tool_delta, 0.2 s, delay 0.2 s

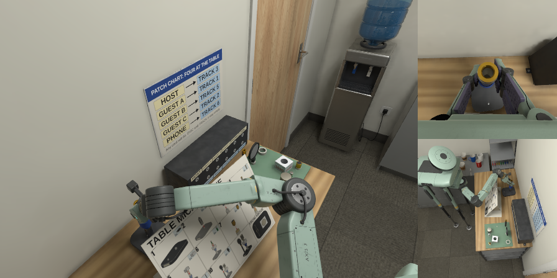R -263 659 452, -49 75 44, 65 -2 76, 27. Base. Camera 828, -4 64 77, 100 6 0

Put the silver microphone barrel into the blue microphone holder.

R502499499502499501493 B500500500
